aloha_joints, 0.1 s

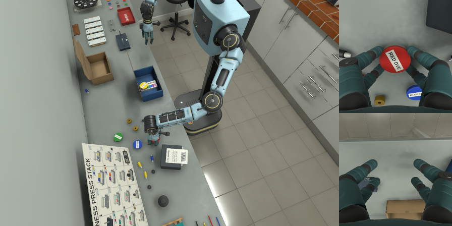R joints 89 86 -108 133 70 -71 -39, 363 -307 990, 14 0 -99, 1 100 0, 59, tips 18 -37 131, 19 38 131, -19 37 131, -19 -37 131. L joints 53 47 -65 62 70 -76 -109, 534 385 876, 0 0 -100, 51 86 0, 37, tips 19 25 131, 19 -28 131, -19 -28 131, -19 26 131. Torso joints 807. Base. Camera 551 741 1883, -14 -43 -89, -94 34 -2
[0.925, 0.823, -1.133, 1.081, 1.222, -1.323, -1.896, 0.33, 0.019, 0.025, 0.131, 0.019, -0.028, 0.131, -0.019, -0.028, 0.131, -0.019, 0.026, 0.131, 1.554, 1.508, -1.882, 2.325, 1.228, -1.245, -0.686, 0.53, 0.018, -0.037, 0.131, 0.019, 0.038, 0.131, -0.019, 0.037, 0.131, -0.019, -0.037, 0.131, 0.807, 0.000, 0.000, 0.000]

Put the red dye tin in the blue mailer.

[0.945, 0.857, -1.122, 1.139, 1.230, -1.368, -1.876, 0.19, 0.018, 0.015, 0.128, 0.019, -0.011, 0.127, -0.019, -0.011, 0.127, -0.019, 0.010, 0.126, 1.554, 1.509, -1.882, 2.326, 1.228, -1.245, -0.686, 0.53, 0.018, -0.037, 0.131, 0.019, 0.037, 0.131, -0.019, 0.038, 0.131, -0.019, -0.037, 0.131, 0.807, 0.000, 0.000, 0.000]
